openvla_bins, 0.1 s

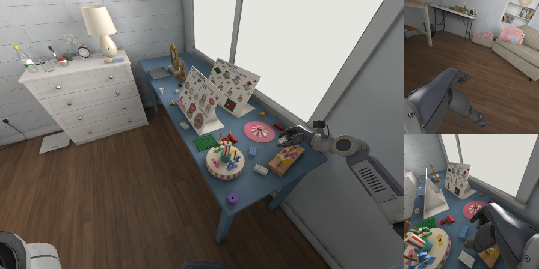R 344 24 688, -64 34 69, 35 -67 65, 26, tips 15 18 124, 15 76 125, 6 43 74, -10 40 66, -21 40 60. L -437 626 564, -65 17 75, 54 -60 60, 96, tips 15 12 123, 21 -106 124, 4 -106 125, -13 -107 122, -28 -104 102. Base. Head 3 45. Camera 1470, 0 -71 -71

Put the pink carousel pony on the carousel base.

145 133 124 129 136 140 69 128 128 128 128 128 128 128 128 128 128 128 128 128 128 128 128 128 128 128 128 128 255 128 128 128 128 128 128 128 128 128 128 128 128 128 128 128 128 128 128 128 128
